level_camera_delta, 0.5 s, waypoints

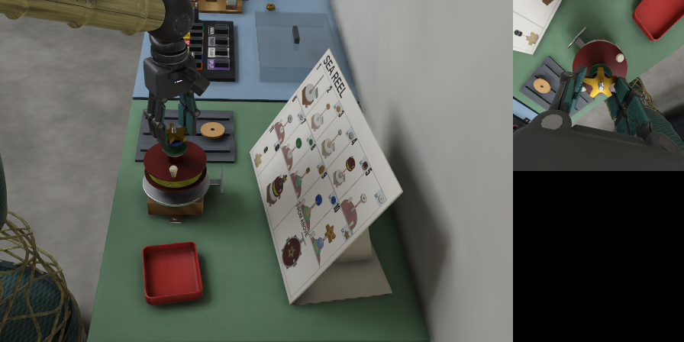R -120 703 901, 0 100 -1, -82 -1 -58, 49. Camera 881, 4 67 74, 100 -6 0

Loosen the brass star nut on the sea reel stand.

R496499495501373501490
